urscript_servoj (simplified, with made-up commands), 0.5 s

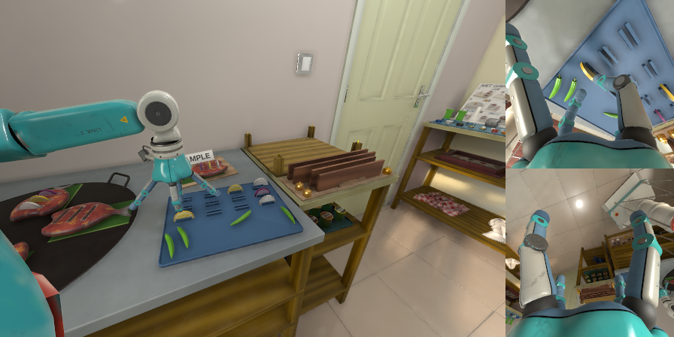R joints 88 102 -56 123 122 -104 -42, 301 -379 423, 0 0 -100, 0 100 0, 126, tips 0 -73 123, 72 0 123, 0 72 123, -72 0 123. L joints -1 57 -9 119 -124 97 85, 310 424 58, 0 0 -100, 55 84 0, 19, tips 0 16 123, 96 0 109, 0 -16 123, -91 0 113. Torso joints 530. Base. Head 40 27. Camera 146 59 334, 68 57 -45, 64 -77 0
right: servoj([1.5438, 1.7718, -0.9755, 2.1493, 2.1240, -1.8206, -0.7354])
right: rq_move(0)
right: set_thumb([0.000, -0.073, 0.123])
right: set_index([0.072, 0.000, 0.123])
right: set_middle([0.000, 0.072, 0.123])
right: set_ring([-0.072, 0.000, 0.123])
left: servoj([-0.0156, 0.9896, -0.1632, 2.0701, -2.1647, 1.6945, 1.4906])
left: rq_move(217)
left: set_thumb([0.000, 0.016, 0.123])
left: set_index([0.096, 0.000, 0.109])
left: set_middle([0.000, -0.016, 0.123])
left: set_ring([-0.091, 0.000, 0.113])
set_torso([0.530])
set_base([0.000, 0.000, 0.0000])
set_head([0.6984, 0.4713])

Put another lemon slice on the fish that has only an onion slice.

left: servoj([-0.0203, 0.9650, -0.1973, 2.0238, -2.2062, 1.6511, 1.4745])
left: rq_move(239)
left: set_thumb([0.000, 0.011, 0.123])
left: set_middle([0.000, -0.011, 0.123])
left: set_ring([-0.097, 0.000, 0.108])
set_base([0.000, 0.000, -0.0002])
